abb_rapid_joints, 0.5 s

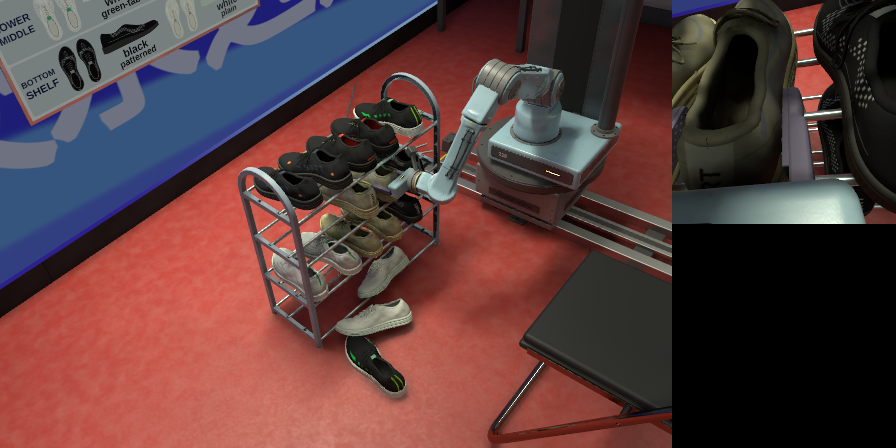R joints -8 55 -14 99 -103 86 -55, 582 -206 420, -4 -98 -17, -100 4 4, 72. Torso joints 10. Base. Camera 1738 748 1593, -51 -54 -67, -66 75 -10
MoveAbsJ [-7.5,55.3,-13.6,99.2,-103.1,85.7,-55.3], vmax, fine, tool0;
g_MoveTo 71.5;
Set_torso [9.6];
Set_base [0.0,0.0,0.0];

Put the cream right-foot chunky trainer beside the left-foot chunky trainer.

MoveAbsJ [-11.7,54.0,-11.8,99.0,-100.9,90.8,-58.8], vmax, fine, tool0;
Set_torso [8.5];
